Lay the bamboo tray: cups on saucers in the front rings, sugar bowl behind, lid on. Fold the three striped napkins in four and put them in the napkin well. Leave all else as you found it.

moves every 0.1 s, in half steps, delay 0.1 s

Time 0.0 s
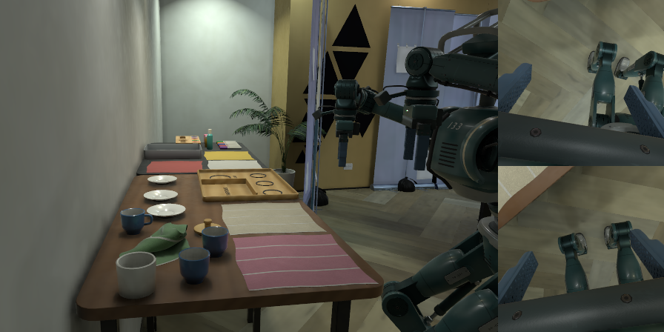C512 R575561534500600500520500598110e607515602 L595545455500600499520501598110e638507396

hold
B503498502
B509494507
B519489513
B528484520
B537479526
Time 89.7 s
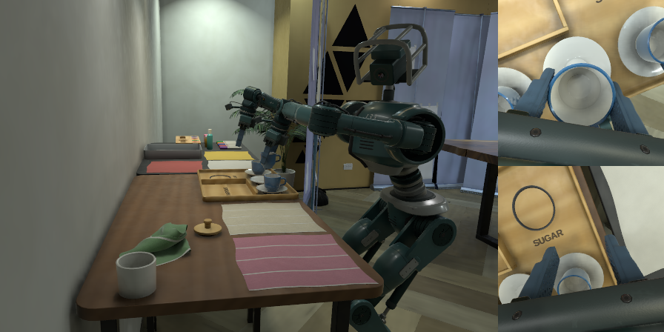C512 R491566647475597500499500600055e553533702 L520576607469594514541500591061e558527527

L493524503499500502500
L492526502
L492524502
L495524501
L496520502
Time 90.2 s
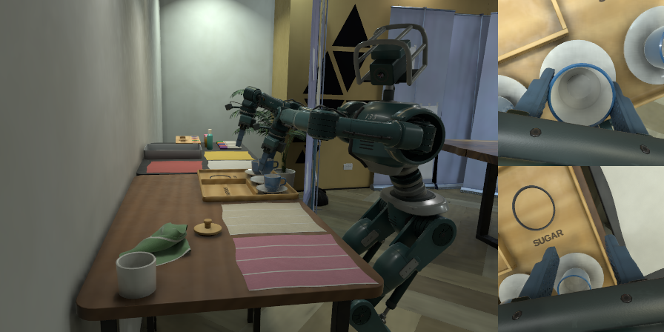C512 R491566646475597500499500600055e553533702 L518583608469594514541500591061e557531529

L497518501
L499516502
L500514500
L500510500
L500508500
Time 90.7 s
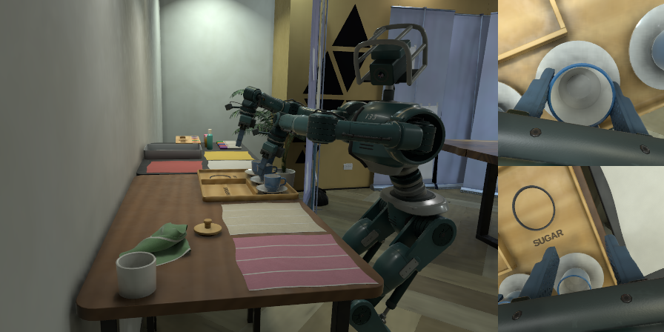C512 R491566646475597500499500600055e553533702 L518587609469594514541500591061e557533529

hold
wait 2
L500500500
L500502500
L502504501
L502506501
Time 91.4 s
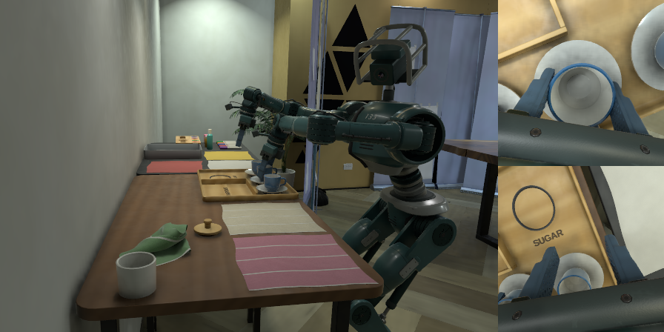C512 R491566646475597500499500600055e553533702 L518589609469594514541500591061e557534529

L500506500
L500506500
L500504500
L500504500
L500506500
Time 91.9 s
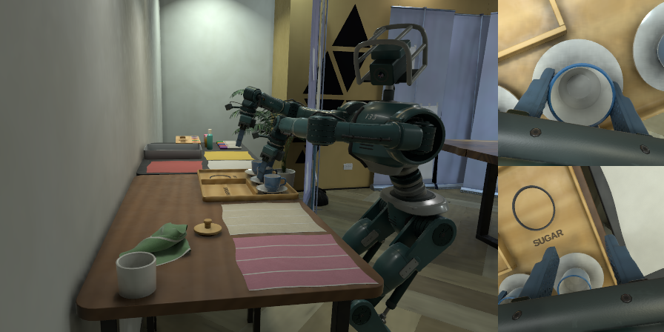C512 R491566646475597500499500600055e553533702 L518590609469594514541500591061e557535529

L500508500
L500500500
hold
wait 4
L500500500500502500527
hold
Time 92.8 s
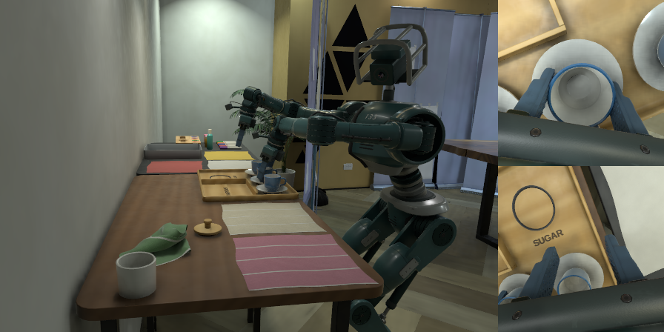C512 R491566647475597500499500600055e553533702 L518590609469594514541500591061e557535529

hold
hold
hold
hold
hold
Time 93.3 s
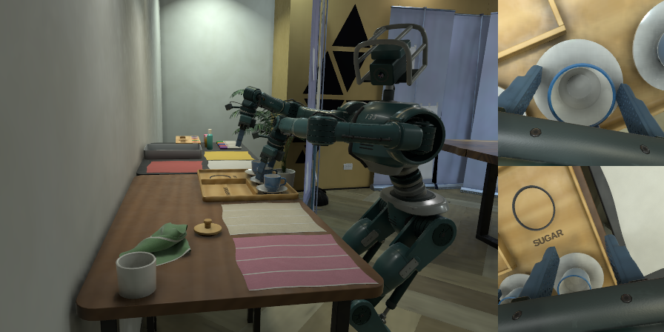C512 R491566646475597500499500600055e553533702 L518590609469594514542500591088e557535529

hold
L503490499
L503478499
L503468499
L504464500
L505460499501498498500
L505458499
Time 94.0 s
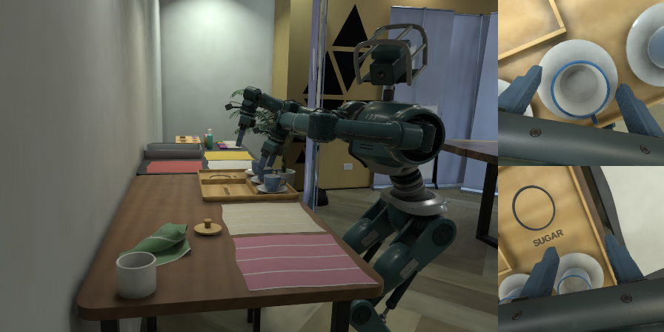C512 R491566646475597500499500600055e553533702 L519584609469594514542500591088e557532529

L504460498
L503466495
L497468482499496502500
L488472465499490502500
L480474444501486503500
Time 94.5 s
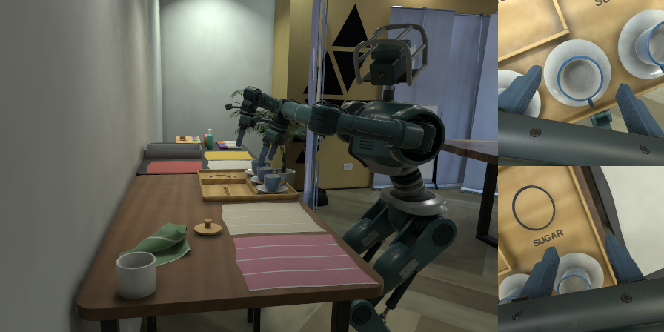C512 R491566647475597500499500600055e553533702 L519574607468594514540500592088e558526527

R501500498500500500494 L475476429502484504500
R501500494 L471480420501482505500
R503502488 L469486419501482505522
R505504475501498498500 L473494421501484505500
R510506464501496498500 L473498421501484505500
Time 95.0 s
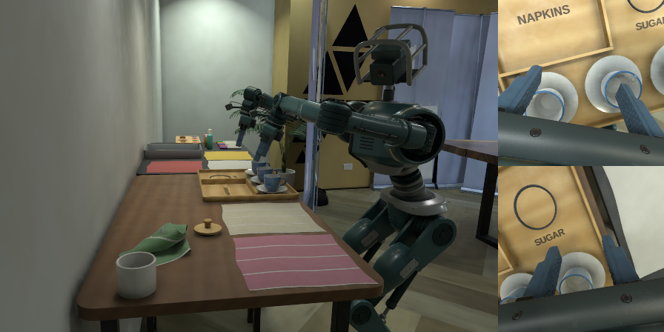C512 R492567645475597500499500600049e552533701 L512568586462592509525500597093e563524511

R512506452499496497500 L474500419500484504500
R514506445499496497500 L472500414500484504500
R516508438499494497500 L472500411500484504500
R518508431501494498500 L470500405500482504500
R521510426501494498500 L470500405500482504500
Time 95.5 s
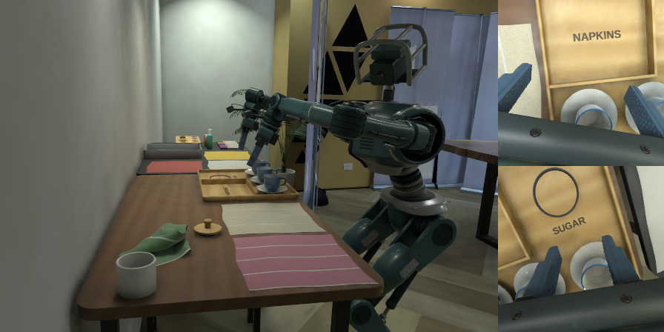C512 R495568632477597499495500600049e548533695 L505568566458590505512500599110e569526500

R520510423499492497500 L470500405500484504500
R520510423499492497500 L471500408500484504500
R521510422499494497500 L472500406500484504500
R520510423500494496500 L475500413500486504500
R519510425500494496500 L476498416500486504500
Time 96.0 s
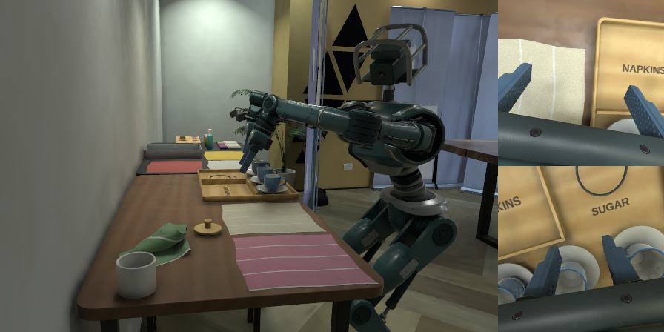C512 R501571612479598498489500599049e541533682 L497568541454589498496500600110e576528490

R518508431499494497500 L476498423500488504500
R516508438499494497500 L479500429499488502500
R515506444499494497500 L483500439499490502500
R512506452 L485500447499492502500
R511504462500496500500 L488500458501492503500
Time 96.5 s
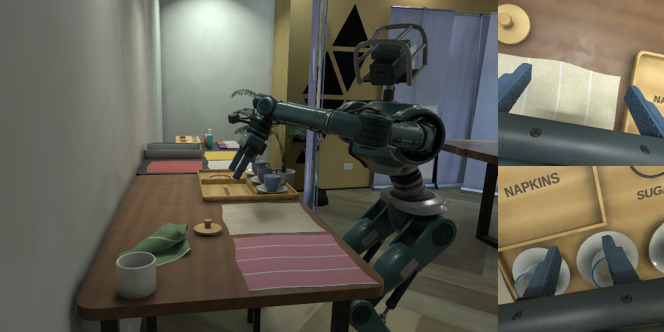C512 R506573594482598497484500599049e537533667 L492568521452587493485500599110e581529485

R506504474 L490500471501494503500
R504502486 L495498485
R501500494498500499500 L499498495
R500500500
hold
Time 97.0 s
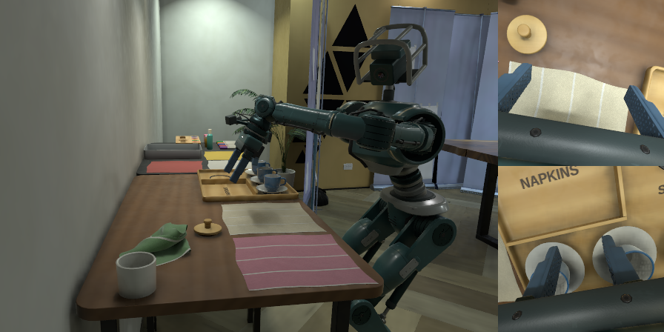C512 R508574588483598497482500598049e536533662 L490568514451587491481500598110e582530483

hold
B501502500
B502505500
B503508500
B504511500
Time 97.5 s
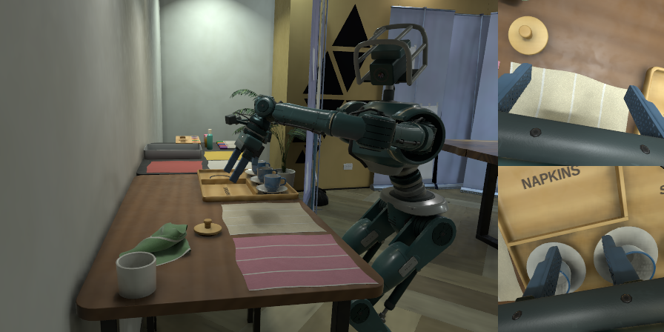C512 R507574587483598496482500598049e536533661 L489568513451587491481500598110e582530482

B506515500
B507518500
B508522500
B509524500
B510527500
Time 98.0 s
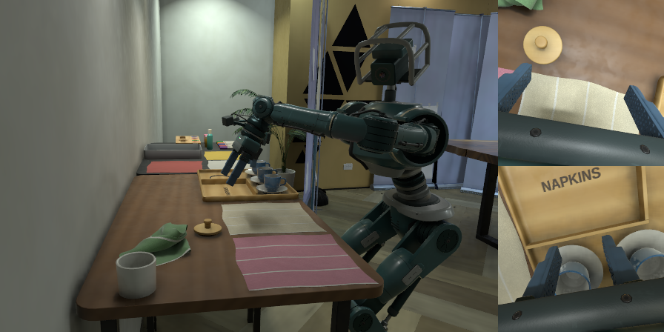C512 R506574578483598496482500598049e534533652 L488568504451587491481500598110e580530474

B511529500
B512532500
B513533500
B514535499
B514536499
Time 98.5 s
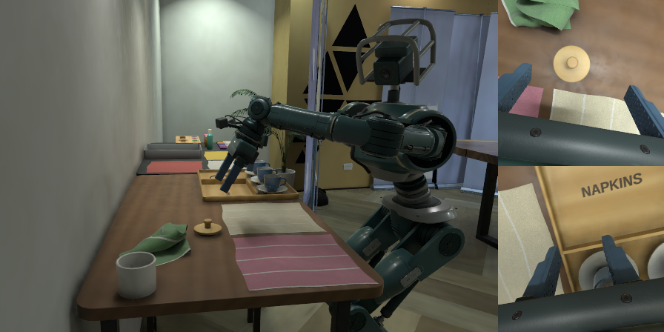C512 R503574561483598496482500598049e531533635 L485568487451587491481500598110e577530457

B514538500
B515539500
B515540500
B515540500
B515539500
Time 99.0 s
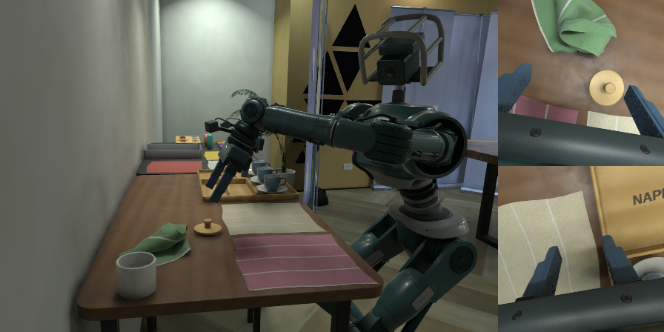C512 R499574540483598497482500598049e527533614 L480568466451587491481500598110e573530435

B515539500
B515539500
B515538500
B514537499
B513535499
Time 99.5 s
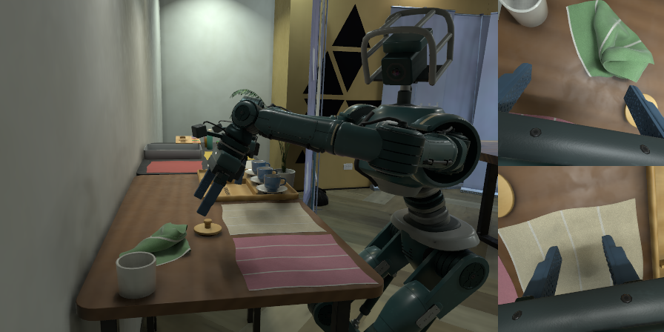C512 R495574518483598497482500598049e523533592 L476568444451587491481500598110e569530413

B513533500
B512531500
B511529500
B510526500
B509524500
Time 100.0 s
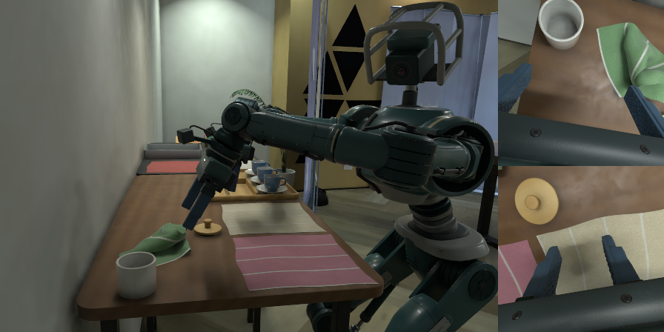C512 R491574500483598497482500598049e520533574 L473568425451587491482500598110e565530395

B508521500
B507519500
B506515500
B505512500
B503508500
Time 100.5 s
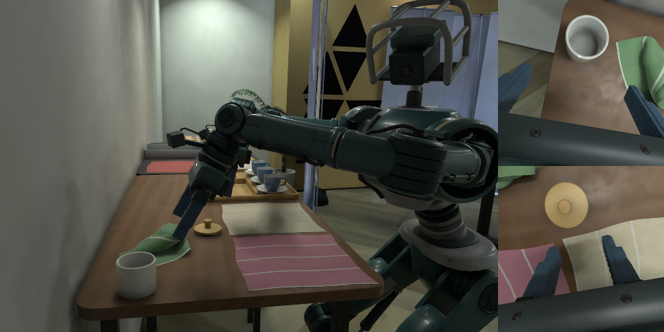C512 R489574488483598497482500598049e517533562 L471568414451587491482500598110e563530383

B502505500
hold
hold
hold
hold
